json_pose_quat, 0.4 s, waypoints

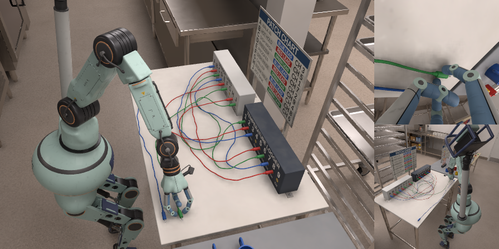R 263 -410 11, 4 -43 -90, 8 -90 43, 29, tips 0 28 102, 17 10 147, -17 10 147. Base. Camera 131 -1050 1037, 18 71 -68, 97 -24 0
{"arm": {"position": [0.263, -0.410, 0.011], "rotation": [0.221, 0.974, 0.044, 0.013], "gripper": 0.029, "thumb": [0.000, 0.028, 0.102], "index": [0.017, 0.010, 0.147], "middle": [-0.017, 0.010, 0.147]}, "base": [0.000, 0.000, 0.000]}

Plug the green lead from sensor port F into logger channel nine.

{"arm": {"position": [0.263, -0.410, 0.012], "gripper": 0.025, "index": [0.010, 0.006, 0.144], "middle": [-0.010, 0.006, 0.144]}}
